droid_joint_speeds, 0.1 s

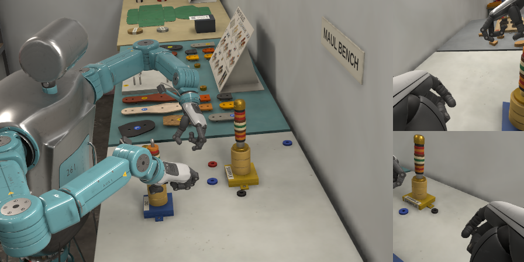R joints 104 59 -86 125 88 -47 51, 467 -93 151, -23 45 -86, 89 46 1, 32, tips 16 14 108, 16 79 108, 6 43 74. L joints 111 74 -97 127 106 -43 24, 434 164 133, -26 -43 -86, -84 55 -2, 32, tips 16 -14 108, 16 -79 109, 7 -43 73. Torso joints 192. Base. Camera 844 -1277 902, -23 87 -43, 97 23 -5

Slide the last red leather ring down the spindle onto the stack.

[0.00, 0.00, 0.00, 0.00, 0.00, 0.00, 0.00, 0.66, 0.000, 0.000, 0.000, 0.000, 0.000, 0.000, 0.000, 0.000, 0.000, -0.36, 0.31, -0.01, -0.43, 0.35, 0.05, -0.87, 0.67, 0.000, 0.000, 0.000, 0.000, 0.000, 0.000, 0.000, 0.000, 0.000, 0.000, 0.000, 0.000, 0.00]
